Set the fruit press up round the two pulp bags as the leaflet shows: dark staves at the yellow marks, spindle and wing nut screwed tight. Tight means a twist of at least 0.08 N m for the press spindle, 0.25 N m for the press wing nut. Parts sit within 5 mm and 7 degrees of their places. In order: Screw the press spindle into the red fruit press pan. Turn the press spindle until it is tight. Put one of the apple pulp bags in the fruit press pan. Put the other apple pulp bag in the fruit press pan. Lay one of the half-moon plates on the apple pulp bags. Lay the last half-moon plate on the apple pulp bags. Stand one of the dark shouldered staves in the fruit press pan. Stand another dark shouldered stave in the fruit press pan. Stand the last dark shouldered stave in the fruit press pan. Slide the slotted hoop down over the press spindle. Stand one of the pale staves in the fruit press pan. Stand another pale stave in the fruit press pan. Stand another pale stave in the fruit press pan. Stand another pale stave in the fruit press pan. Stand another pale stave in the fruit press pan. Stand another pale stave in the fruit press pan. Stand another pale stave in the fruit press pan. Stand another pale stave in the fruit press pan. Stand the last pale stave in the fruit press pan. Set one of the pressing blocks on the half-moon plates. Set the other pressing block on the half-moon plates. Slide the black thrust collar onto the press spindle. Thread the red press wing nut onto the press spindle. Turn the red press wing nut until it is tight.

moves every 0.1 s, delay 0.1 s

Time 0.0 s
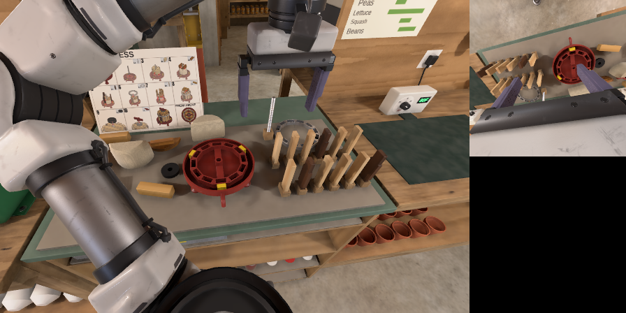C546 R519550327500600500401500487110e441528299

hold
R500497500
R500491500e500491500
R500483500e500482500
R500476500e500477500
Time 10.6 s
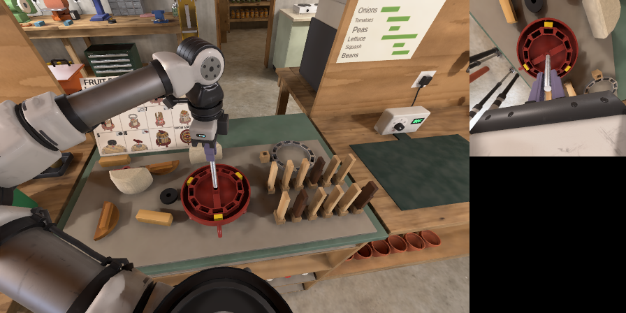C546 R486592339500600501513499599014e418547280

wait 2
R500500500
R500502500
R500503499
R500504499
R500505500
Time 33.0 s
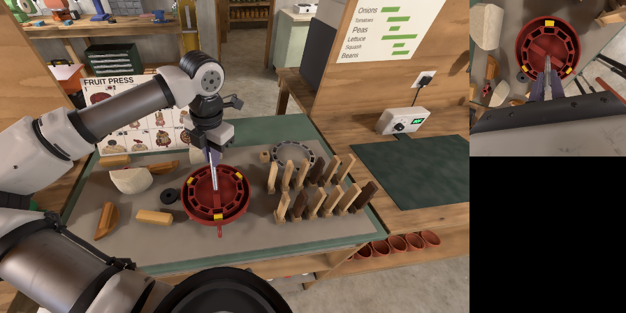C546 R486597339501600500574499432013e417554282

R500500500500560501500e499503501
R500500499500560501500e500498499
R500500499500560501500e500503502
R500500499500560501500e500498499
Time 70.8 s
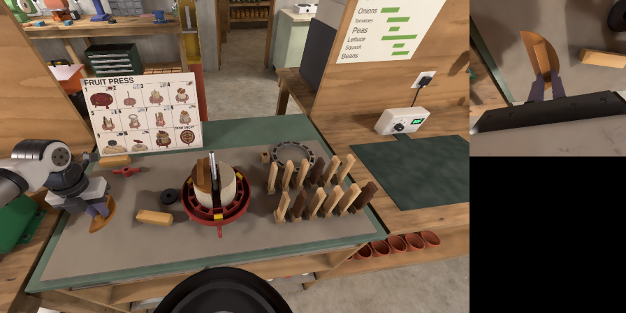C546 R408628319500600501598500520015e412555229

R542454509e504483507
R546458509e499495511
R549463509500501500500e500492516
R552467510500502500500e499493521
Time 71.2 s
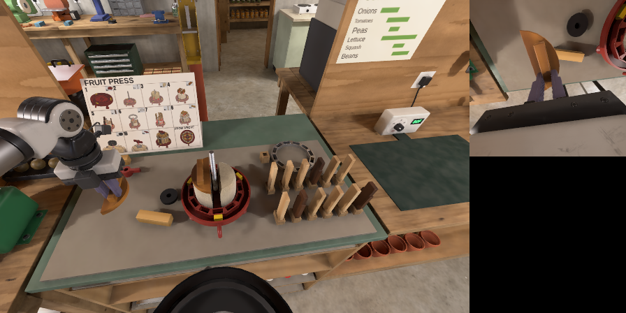C546 R426606322500600501598500519015e413548232

R555469511499502499500e497497527
R555471511499502499500e500491530
R555472511500502499500e502488533
R556472511e502492539
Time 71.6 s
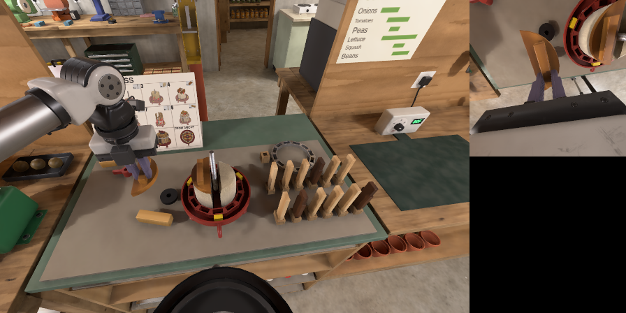C546 R448593326500600500599500516015e414544242

R557473511500502499500e506489541
R556474511e509489545
R557475511500502500500e511490548
R557479511e513494552
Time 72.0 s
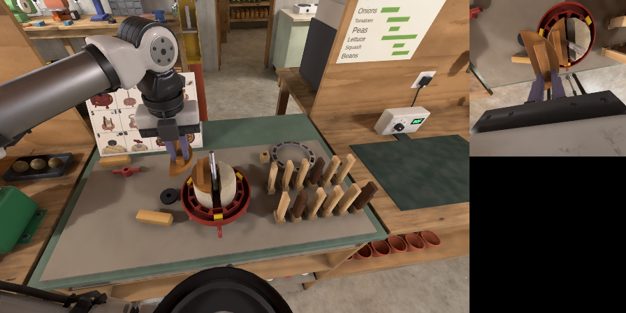C546 R469583330500600500599500514015e416539259

R555489511e515497551
R550502510e517496543
R538521507e510509536
R525537505e502524531
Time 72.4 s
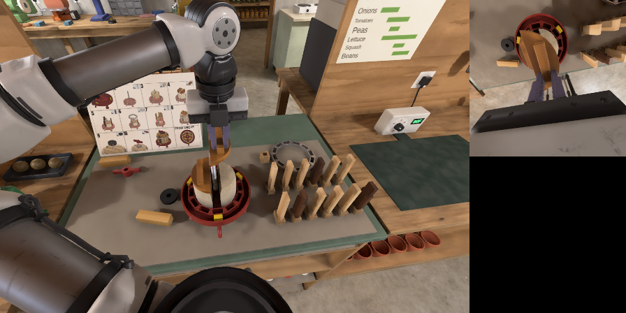C546 R494579335500600500599500513015e423537279

R512549503e495529520
R504550502
R500538500
R500523500
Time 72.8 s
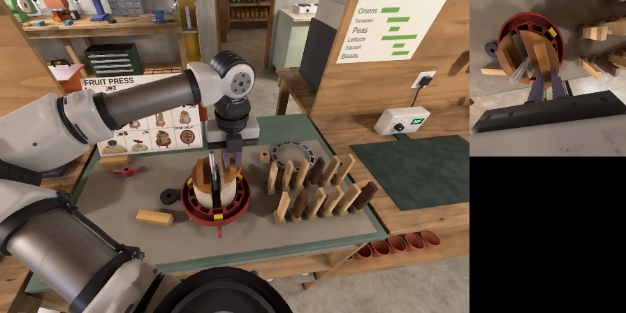C546 R499596336500600499599500513015e422546288

R500510500
R500503500
hold
hold
hold
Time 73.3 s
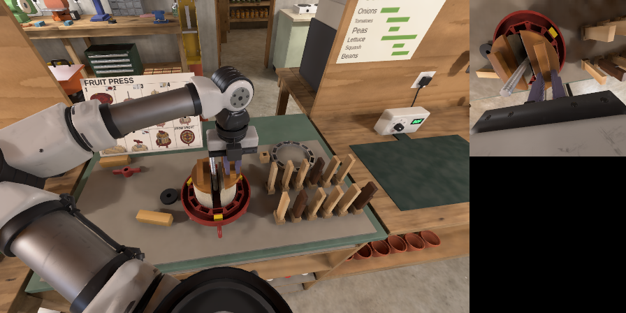C546 R499603336500600500599500513015e421549289

R493502499
R488504498
R490509498
R497512499
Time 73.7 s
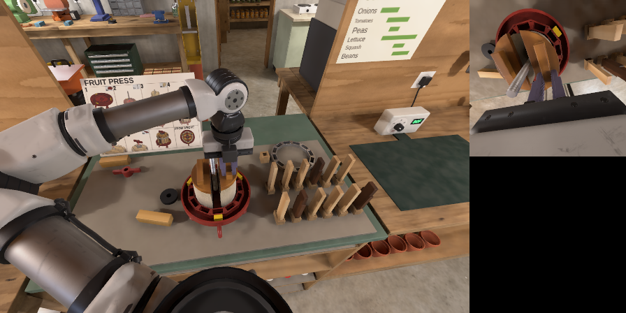C546 R496603335500600500599500513015e420550287

R500509500
hold
hold
R500500500
hold
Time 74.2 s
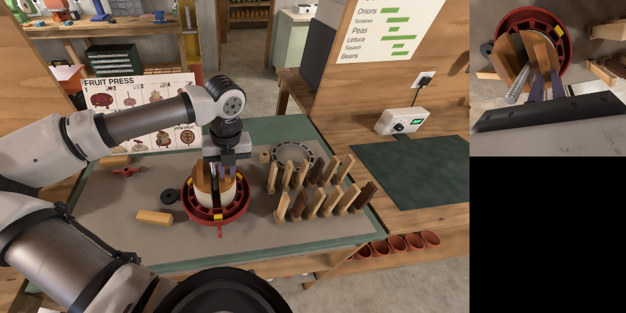C546 R495606335500600500599500513015e419551286

hold
hold
R500500500500500500511
hold
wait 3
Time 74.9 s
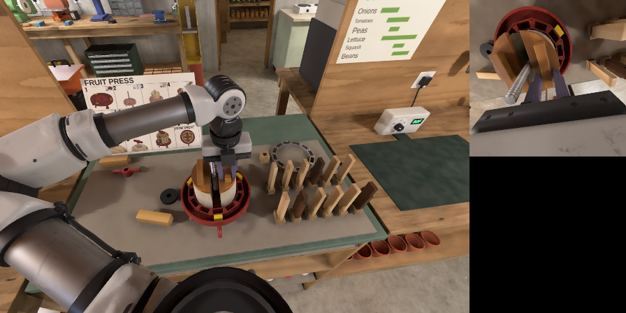C546 R495606335500600500599500513023e419551286

hold
R500499500
R500496500
R503488500
R510474498
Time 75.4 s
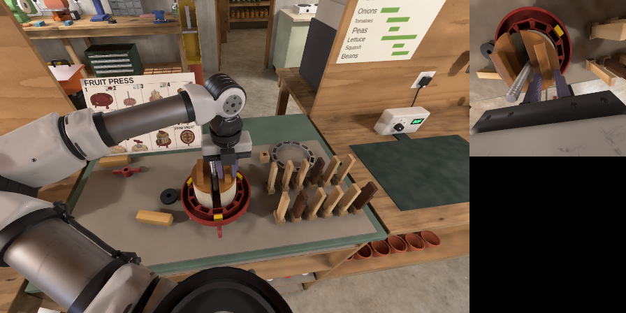C546 R495606335500600500599500513026e419551286

R522467495500500500503
R539472492
R553483489e528492540
R561495488e534499548
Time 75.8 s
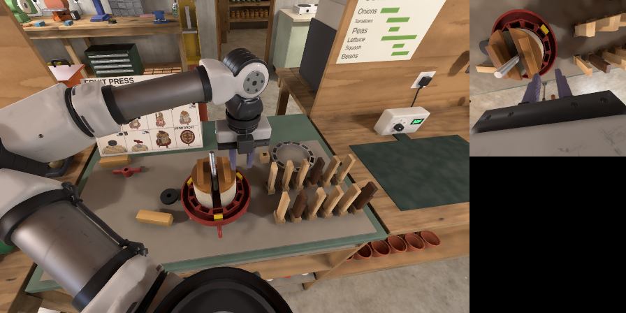C546 R507594333500600500599500513029e425543291

R563504488e540507553
R563510487e544504549
R559516488e546502542
R551525490500500499500e542514538
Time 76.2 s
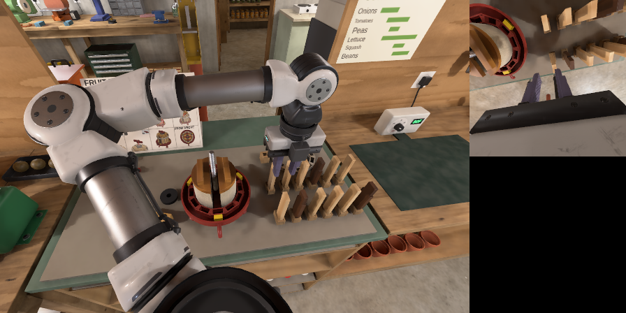C546 R533596327500600500599500513029e442544312

R539529492e533522532
R521526496e519519519
R507517499e506510507
R500508500e499505501
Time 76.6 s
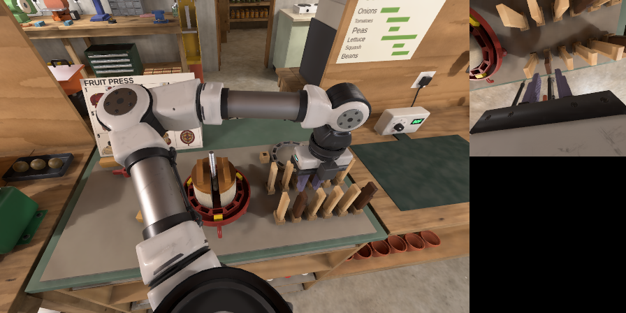C546 R547606324500600500599500513029e456550324

Re499500499
hold
R500500500
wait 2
R500509500
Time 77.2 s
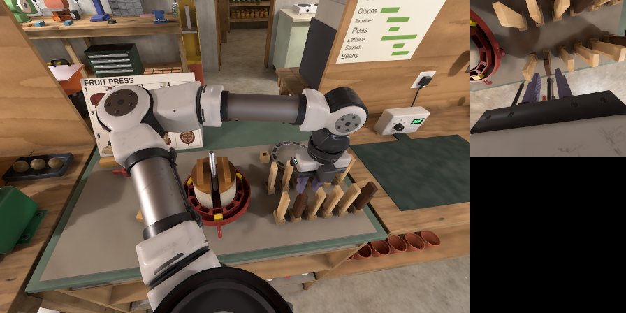C546 R547607324501600500599499513029e456551324

R500518500
R500519501
R500514500
R500508500
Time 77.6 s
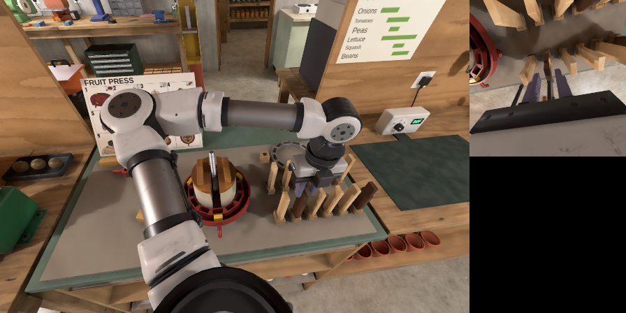C546 R547613324501600499599499513029e456553325

hold
hold
R500499500500500500471
hold
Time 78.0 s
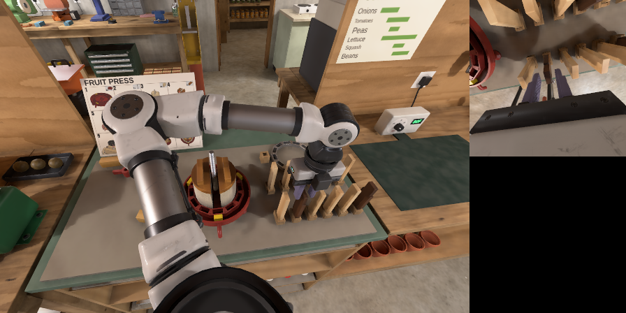C546 R547615324501600500599499513029e456554325

R500500500
hold
hold
hold
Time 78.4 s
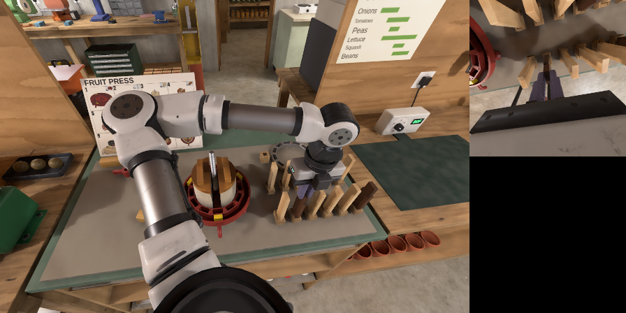C546 R547615324501600500599499513011e456554325

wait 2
R500485500
R500468501
R498452503
R494445507e497481491
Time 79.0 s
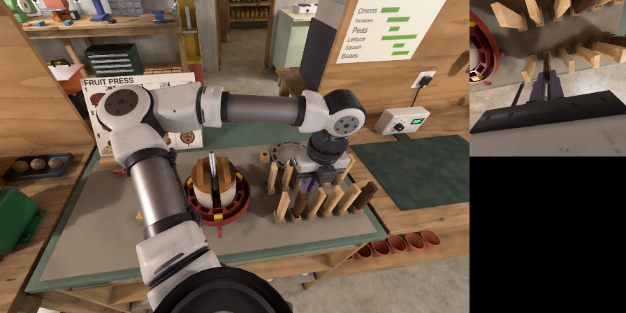C546 R547606324501600500599499513011e456551324

R485445516499501500500e493486490
R477450525499503500500e488490488
R467460532500506501500e483498488
R459470535500509501500
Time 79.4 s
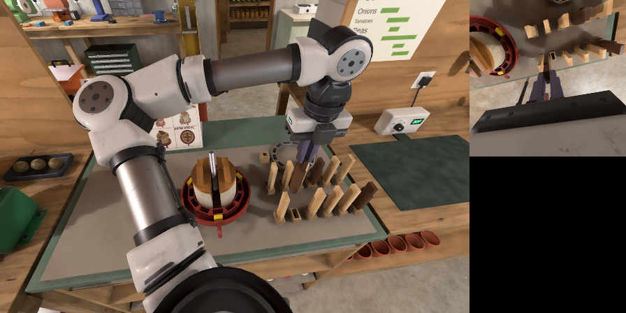C546 R541586331501600499599499511011e452545320

R452478535500512500500e475505484
R449482532500514500500e473496477
R446482526501516501500e473492473
R443482521501516501500e474491470
